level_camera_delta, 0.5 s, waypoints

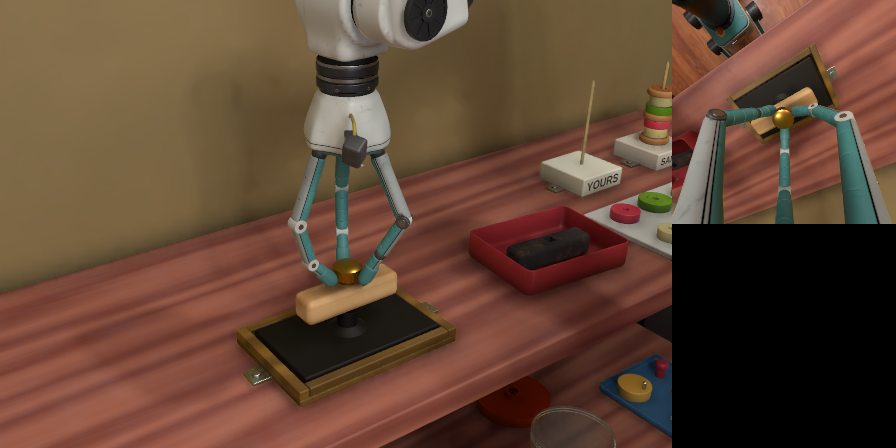R 9 436 752, 0 100 0, -90 0 44, 25, tips 0 -20 198, 15 10 198, -16 11 199. Camera 526, 0 45 89, 100 0 0

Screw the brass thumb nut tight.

R501500500500638500485t500518494i478485491m524481489
